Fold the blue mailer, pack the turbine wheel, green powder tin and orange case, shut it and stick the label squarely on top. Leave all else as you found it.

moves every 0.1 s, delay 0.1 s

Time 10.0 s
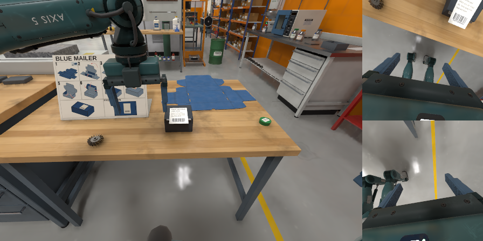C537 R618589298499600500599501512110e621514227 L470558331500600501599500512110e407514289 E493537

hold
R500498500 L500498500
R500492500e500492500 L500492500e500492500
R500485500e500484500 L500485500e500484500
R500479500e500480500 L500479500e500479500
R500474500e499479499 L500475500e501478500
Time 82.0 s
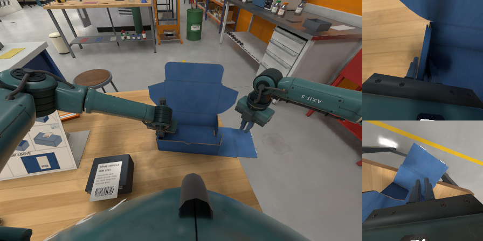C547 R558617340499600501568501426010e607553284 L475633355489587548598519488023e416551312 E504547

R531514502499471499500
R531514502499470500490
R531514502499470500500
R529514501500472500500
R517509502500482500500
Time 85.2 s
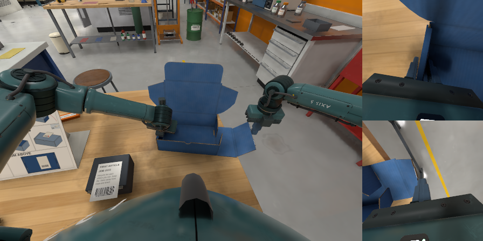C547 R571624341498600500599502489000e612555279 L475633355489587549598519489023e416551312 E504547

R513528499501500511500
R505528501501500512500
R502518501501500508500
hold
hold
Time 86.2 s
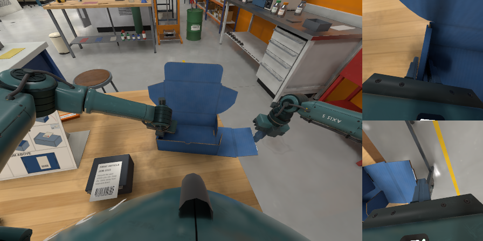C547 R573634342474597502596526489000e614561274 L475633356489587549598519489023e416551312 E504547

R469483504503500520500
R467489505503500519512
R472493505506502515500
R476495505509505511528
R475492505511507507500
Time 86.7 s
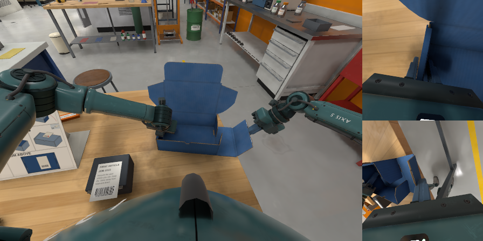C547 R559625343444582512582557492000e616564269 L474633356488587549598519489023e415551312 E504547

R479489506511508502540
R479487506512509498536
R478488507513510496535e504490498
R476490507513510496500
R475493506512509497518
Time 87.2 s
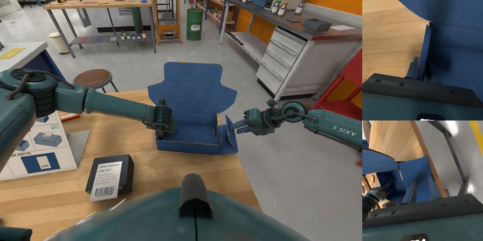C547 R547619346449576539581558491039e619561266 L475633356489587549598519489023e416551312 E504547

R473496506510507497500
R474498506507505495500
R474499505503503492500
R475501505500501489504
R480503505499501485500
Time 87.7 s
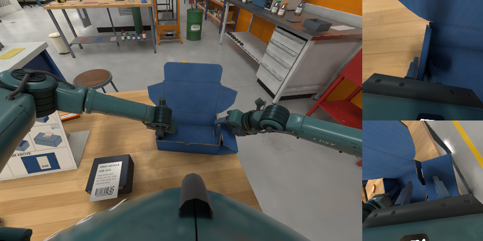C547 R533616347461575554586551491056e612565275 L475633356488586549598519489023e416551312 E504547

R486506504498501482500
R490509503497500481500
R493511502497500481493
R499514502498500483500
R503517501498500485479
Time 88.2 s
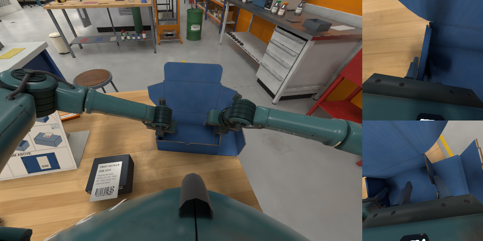C547 R527620348488585552598520490051e599565288 L475633356488586549598519489023e416551312 E504547

R507518501498500486500
R508517501499500488490
R509517501499500491500
R509517501499500494488
R507512500499500495500
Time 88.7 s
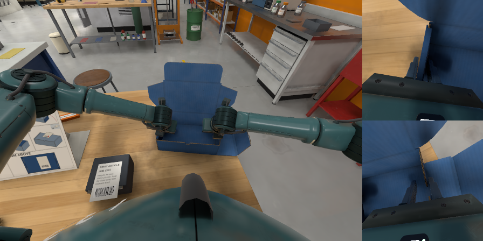C547 R531628349507586550599498490026e594567291 L475633356488586549598519489023e416551312 E504547

R505507498498500495486
R505504498498501495500
R504503498499501495500
R502503498499500496500
hold
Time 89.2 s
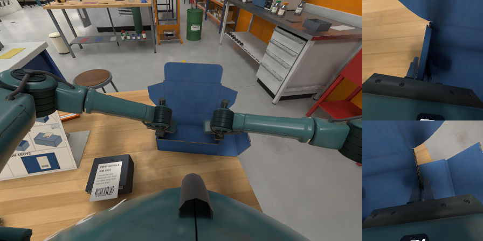C547 R534630349515586549599489489008e592566292 L475633356489586549598519489023e416551312 E504547

hold
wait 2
R499496500499500503505
R498489500500500506506
R498479500501500506500
R498473499500500505500
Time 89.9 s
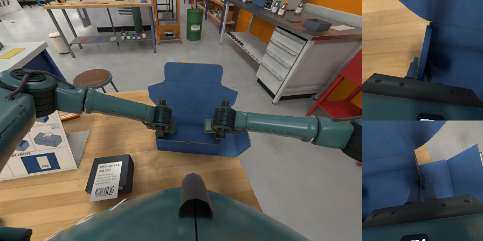C547 R533626348511586549599494490014e595564291 L475633356489586549598519489023e416551312 E504547

R498471500500500504500
R498473499500500504517
R499484494
R499496489500501501524
R498501486
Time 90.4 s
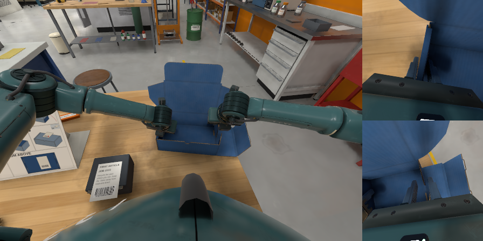C547 R533613345505587550600500490036e599560290 L475633356489586549598519489023e416551312 E504547

R499503486499500499518
R499506488
R499510490
R498519494
R496526498
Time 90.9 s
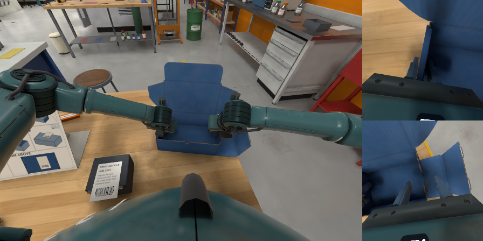C547 R532616338506587550599500490058e600562288 L475633356489586549598519489023e416551312 E504547

R488519501
R480508502
R476502503
R477501502
R485501502
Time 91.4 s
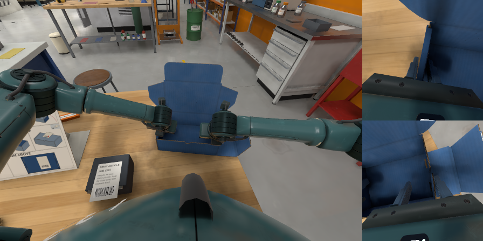C547 R525622338506587549599499490058e593566292 L475633356489586549598519489023e416551312 E504547

R496499502
R510492502
R520483501500500501507
R523473503
R522469505499499502514
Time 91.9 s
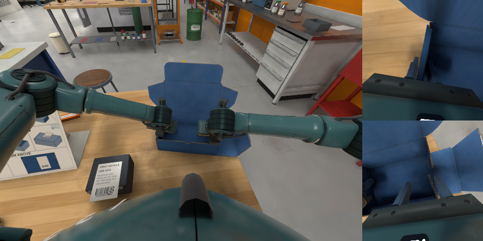C547 R527617338505587550599500489065e597562291 L475633356489586549598519489023e416551312 E504547

R522476506494497510500
R524486506488495520509
R526491506486494525500
R527493506486493527508
R527492507486493527500
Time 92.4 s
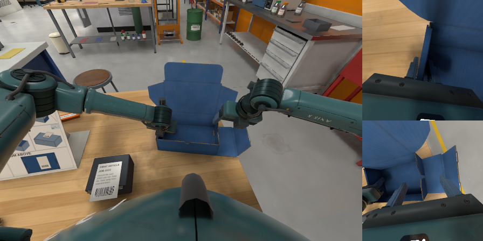C547 R538606340479591537597524495083e612556278 L475633356489586549598519489023e416551312 E504547

R528491507485494527509
R528490506485493528500
R526490506487493526500
R515493504492496516500
R503498502497498506500
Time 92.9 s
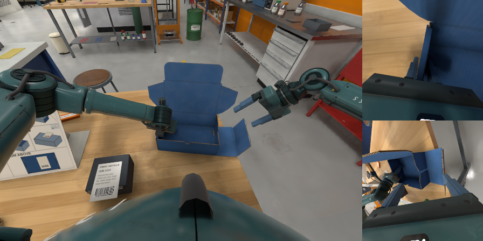C547 R555600344431572508572569493100e618559269 L475633356489586549598519489023e416551312 E504547

hold
hold
R500524500500501499500
R500546499
R495553499
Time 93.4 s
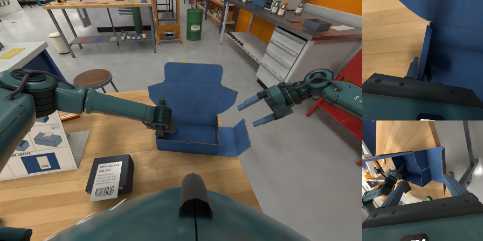C547 R555603343430571507570571493100e617561269 L475633356489586549598519489023e416551312 E504547

R489547501
R485536502
R483525503
R483514504
R483506504e495501506
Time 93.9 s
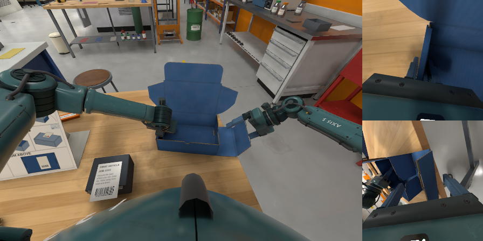C547 R548626344430571507571570492100e612571272 L475633356489586549598519489023e416551312 E504547

R486496503e498496505
R489487503
R489484502
R486483503500500501500
R485482504503503501500
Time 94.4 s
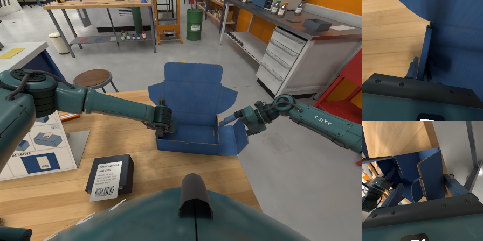C547 R542622344430571508571570492100e611569274 L475633356489586549598519489023e416551312 E504547

R483482506505505500500
R483485508507507499500
R482487509509509499500
R481489508510510500500
R481491506509509500492
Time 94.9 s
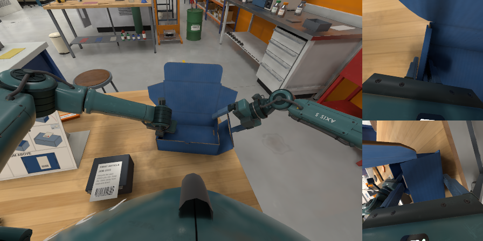C547 R534613347433571522571570492100e613565273 L475633356489586549598519489023e416551312 E504547

R484496504508508499500
R488499504508508499477
R494502503508508500500
R500505501507507500478
R502508500506506500500
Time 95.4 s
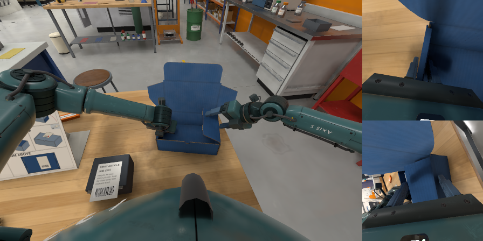C547 R527610348440566546571570492073e614565272 L475633356489586549598519489023e416551312 E504547

R500508500505505498500e501504496
R497509501502503492500
R496511501500502485500
R495511502499501482500
R495511502498501482500
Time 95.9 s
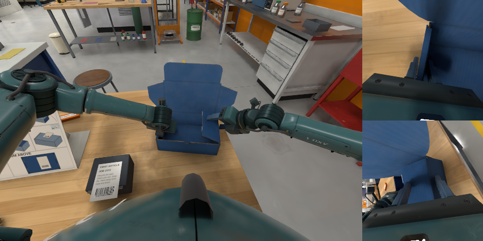C547 R528613348452569554579561492062e613567273 L475633356488586549598519489023e416551312 E504547

R496511502498501481497
R497511502497500481500
R497512502497500482500
R498514501497500482490
R500518501497500483500
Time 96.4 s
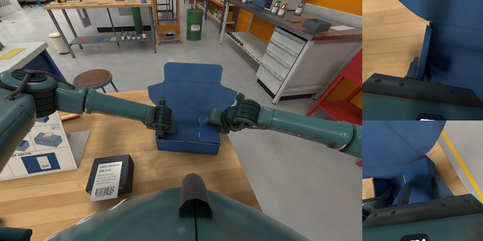C547 R527618348480582553595530489059e603566284 L475633356488586549598519489023e416551312 E504547

R500521500497499485483
R503523500497499487500
R504524499496499489490
R505524500497499492495
R507521500498500495486
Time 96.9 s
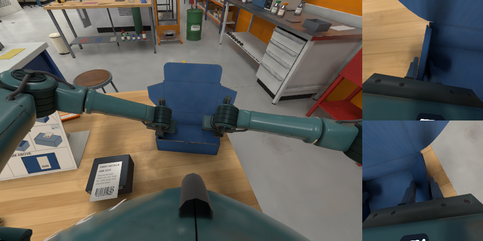C547 R530626348506586551599500489032e594567291 L475633356488586549598519489023e416551312 E504547

R508516500498500495500
R507512500497500495490
R507509500497501493490
R507507500498501492491
R505506500498501493492
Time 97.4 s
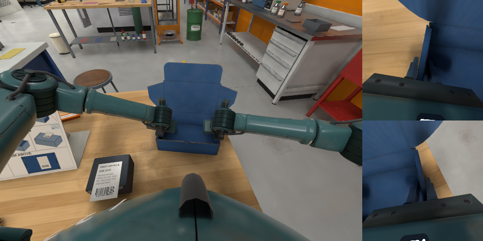C547 R532629348512586550599493490015e593567292 L475633356488586549598519489023e416551312 E504547

hold
hold
hold
hold
hold
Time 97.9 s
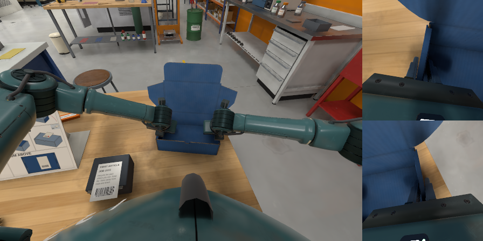C547 R533629348512586549599492490013e593567292 L475633356488586549598519489023e416551312 E504547

hold
hold
hold
R503510501
R503516501499501495500
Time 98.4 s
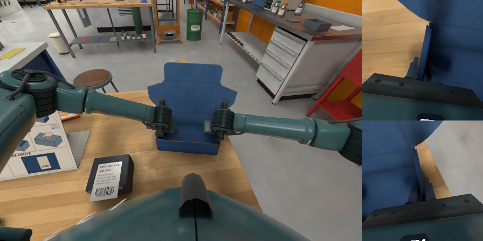C547 R533629348512586549599492490013e593567292 L474633356488586549598519489023e416551312 E504547

R504521502499500495500
R504525502498500494508
R506527502497501492500
R507523502497501491510
R507521501497501490503
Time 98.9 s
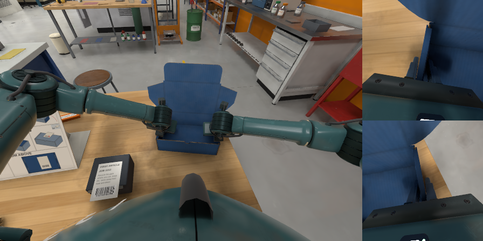C547 R533632349513585550599490491015e592568292 L475633356488586549598519489023e416551312 E504547

R508518502498501491500
R507518502499501493500
R508519502
R508521502500502494500
R508523502
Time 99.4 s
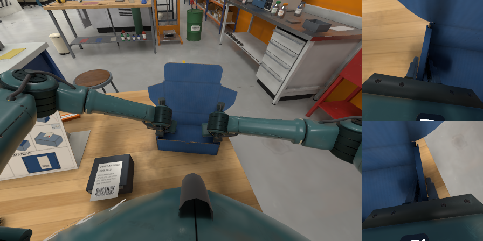C547 R534633349519586548598483492020e590568294 L475633356488586549598519489023e416551312 E504547

hold
R508524502
hold
hold
R506515502501502501503 L496506502502500494500
R503507503501502507506 L496496502501499489509
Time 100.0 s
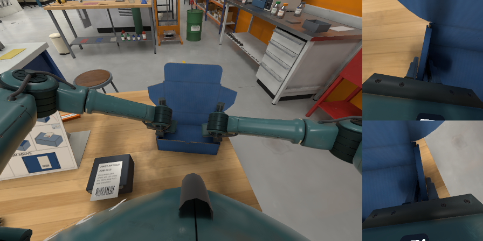C547 R533633348516586548599486492023e591568293 L475633356492587548598515489022e414551312 E504547

R501496503502502508500 L495480502502499491500
R501484503503502508508 L498466502502500493514
R499469501502501506500 L500458501502500495500
R499461499501500503509 L495462499500499497505
R497462493500500502500 L477476497497494498500
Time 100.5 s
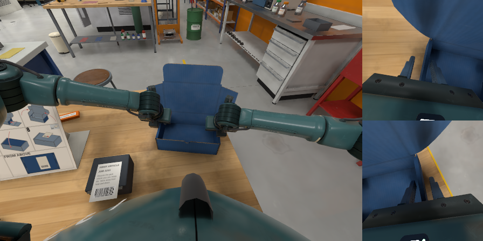C547 R533621348506587549600499490043e597563290 L473616355501587549600504491045e404542307 E504547

R495467484499501501509 L459492493495489499505
R491473471498502501500 L449500491494487499500
R487478460498502501508 L447501490493486499505
R486482455498503500500 L448501488493486500500e470495476
R486485455497503500508 L450501485494486500504
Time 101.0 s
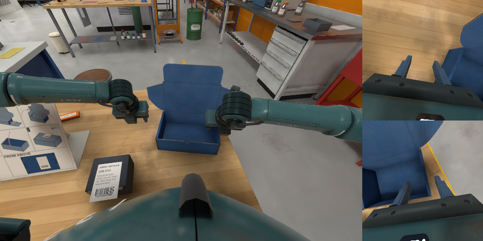C547 R528606331506588547599500487060e598558290 L446614350492592538599502515055e387540295 E504547

R485490454495504501500 L452502480494488500500
R485496453493506502509 L455502476495491500505
R485505452489510504500e485498511 L460501471497494500500
R485512451485515506509e484491512 L463501466498496499505
R486517450482518506500e485503508 L464501462
